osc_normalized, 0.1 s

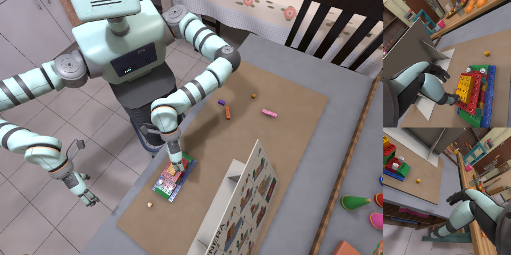R 520 -353 150, 0 0 -100, 100 1 0, 76, tips 12 -5 104, 17 84 105, 4 84 105. L 583 -59 140, 2 -4 -100, -99 16 -3, 45, tips 13 -11 105, 18 -68 105, 3 -68 105. Base. Camera 802 -76 819, -41 17 -90, 50 86 -6

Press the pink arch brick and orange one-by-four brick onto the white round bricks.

[0.000, 0.000, 0.000, 0.000, 0.000, 0.000, -0.90, 0.000, 0.000, 0.000, 0.000, 0.000, 0.000, 0.000, 0.000, 0.000, -0.016, 0.145, 0.002, 0.009, 0.000, -0.061, -0.11, 0.000, 0.000, 0.000, 0.000, 0.000, 0.000, 0.000, 0.000, 0.000, 0.000, 0.000, 0.000]
